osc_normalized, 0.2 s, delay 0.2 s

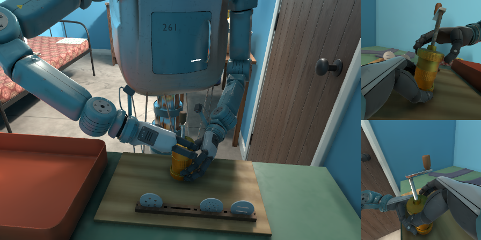R 400 -97 114, -35 71 -61, 88 47 4, 67, tips 15 6 124, 21 88 126, 4 88 125. L 395 -90 28, 3 -85 -53, -98 9 -20, 54, tips 17 -14 124, 21 -82 125, 4 -85 126. Base. Camera 881 -296 490, -80 32 -51, 35 93 3

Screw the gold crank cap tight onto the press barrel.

[0.003, 0.004, -0.004, -0.007, -0.005, 0.531, -0.40, 0.000, 0.000, 0.000, 0.000, 0.000, 0.000, 0.000, 0.000, 0.000, 0.000, 0.000, 0.000, 0.000, 0.000, 0.000, 0.18, 0.000, 0.000, 0.000, 0.000, 0.000, 0.000, 0.000, 0.000, 0.000, 0.000, 0.000, 0.000]
